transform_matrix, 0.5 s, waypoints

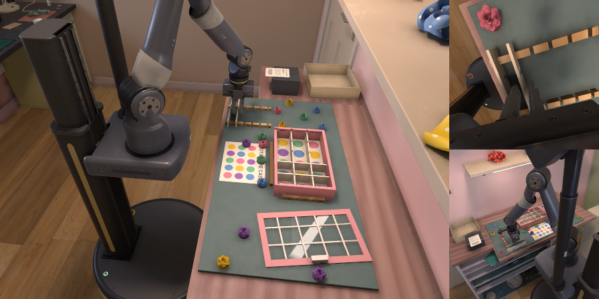R 336 225 39, 0 0 -100, 100 -1 0, 16. Base. Camera 391 -794 734, -8 75 -66, 99 10 0
matrix: 0.006 1.000 0.001 0.336 1.000 -0.006 -0.003 0.225 -0.003 0.001 -1.000 0.039; gripper: 0.016
base: 0.000 0.000 0.000

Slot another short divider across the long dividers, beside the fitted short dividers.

matrix: 0.007 1.000 0.000 0.336 1.000 -0.007 -0.005 0.225 -0.005 0.000 -1.000 0.039; gripper: 0.003
